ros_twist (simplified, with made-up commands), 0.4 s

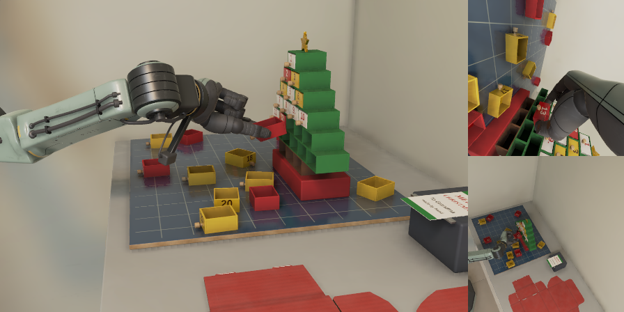R 705 -77 126, 92 6 -39, -6 100 0, 23, tips 19 27 148, 20 85 150, 8 54 76, -13 52 67. Base. Camera 461 -938 363, 22 93 -31, 97 -23 -1

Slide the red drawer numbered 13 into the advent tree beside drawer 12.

twist: {linear: {x: 0.008, y: 0.000, z: 0.001}, angular: {x: 0.00, y: 0.00, z: 0.00}}
gripper: {position: 0.008}
thumb: {thumb_x: 0.000, thumb_y: 0.000, thumb_z: 0.000}
index: {index_x: 0.000, index_y: 0.000, index_z: 0.000}
middle: {middle_x: 0.000, middle_y: 0.000, middle_z: 0.000}
ring: {ring_x: 0.000, ring_y: 0.000, ring_z: 0.000}
cmd_vel: {linear: {x: 0.000, y: 0.000}, angular: {z: 0.000}}
